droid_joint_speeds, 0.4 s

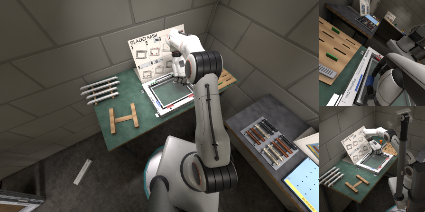R joints -27 52 62 -54 126 120, 600 208 32, 1 1 -100, -73 -68 -1, 19, tips 24 37 155, 24 92 157, 9 64 89, -14 61 79, -31 60 72. Torso joints 470. Base. Camera 4 179 698, 46 15 -88, 32 -95 0

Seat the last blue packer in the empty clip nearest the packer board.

[0.00, -0.07, -0.03, -0.10, 0.15, -0.11, 0.97, 0.000, 0.000, 0.000, 0.000, 0.000, 0.000, 0.000, 0.000, 0.000, 0.000, 0.000, 0.000, 0.000, 0.000, 0.000, 0.000, 0.000, 0.000, 0.000]
